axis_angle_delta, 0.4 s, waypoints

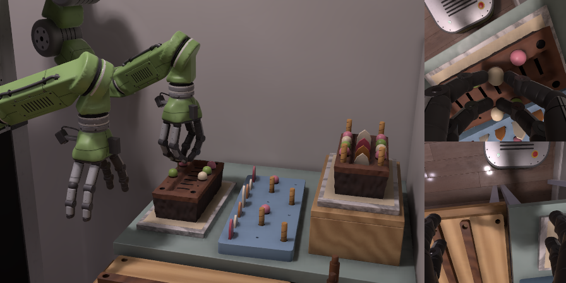R 338 -153 117, 0 0 -100, 0 100 0, 126, tips 18 -74 147, 18 74 147, -18 74 147, -18 -74 147. L 408 112 126, 0 0 -100, 43 90 0, 16, tips 18 16 146, 18 -16 146, -18 -9 144, -18 9 144. Base. Camera 919 -1035 587, -34 89 -32, 93 36 0

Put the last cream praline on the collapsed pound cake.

right position: 0.0 0.0 0.0
left position: -0.2 0.0 -0.5; gripper: 0.1; thumb: 0.0 -0.5 -0.2; index: 0.0 0.8 -0.3; middle: 0.0 0.0 0.0; ring: 0.0 0.0 0.0
base: 0.0 0.0 0.0
